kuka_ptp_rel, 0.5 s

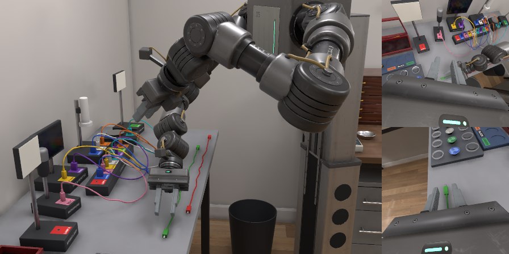R joints 51 -4 -93 67 -15 -16 -124, 491 237 60, 25 78 -57, 95 -31 0, 32. L joints 60 59 -40 119 -72 -4 -89, 539 271 342, 45 -54 -71, -77 -64 0, 27. Torso joints 861. Base. Camera 623 1255 625, -19 -93 -31, -98 20 -2

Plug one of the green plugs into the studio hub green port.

R: PTP_REL {A1 -2.31, A2 -3.69, A3 -1.01, A4 -7.05, A5 3.10, A6 1.57, A7 -1.46}
R: GRIP(20.7)
